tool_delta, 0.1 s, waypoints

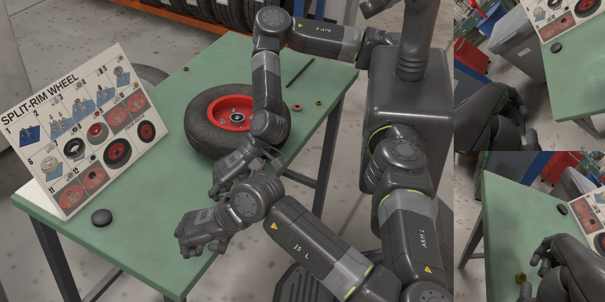R 6 916 853, 0 100 -1, -94 0 -35, 14, tips 18 26 106, 18 68 108, 6 44 74, -10 40 66, -22 39 59. L -48 770 580, 0 100 0, 97 0 -24, 9, tips 18 -30 106, 18 -65 108, 6 -43 74, -10 -40 66, -22 -39 59. Base. Camera 940, 0 66 75, 100 0 0

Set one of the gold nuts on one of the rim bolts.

R500500524500500500499t500501500i500500500m500500500r500500499l500501499 L501500500500500501501t500500500i500501500m500500500r500500500l500500499 B500500500
